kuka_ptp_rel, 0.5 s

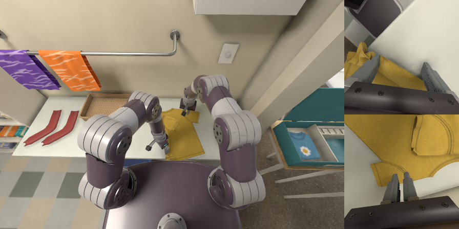R joints -11 47 37 63 1 27 22, 529 -94 101, 10 2 -99, 19 98 4, 13. L joints -23 34 67 75 27 6 -56, 322 65 18, -4 -3 -100, 79 61 -5, 94. Torso joints 817. Base. Head 0 57. Camera 13 0 879, 54 0 -84, 0 -100 0

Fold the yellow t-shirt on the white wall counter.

R: PTP_REL {A1 -5.87, A2 8.79, A3 -3.88, A4 -8.68, A5 -7.89, A6 -0.05, A7 5.38}
R: GRIP(9.2)
L: PTP_REL {A1 -0.08, A2 0.09, A3 0.04, A4 -0.12, A5 0.06, A6 -0.02, A7 0.02}
